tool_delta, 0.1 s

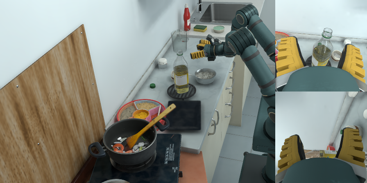R 287 1025 2001, -99 0 13, 3 97 25, 70. L 216 899 1724, -87 19 46, 47 0 88, 75. Camera 1212, -6 55 84, 99 12 0

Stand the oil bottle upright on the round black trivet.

done
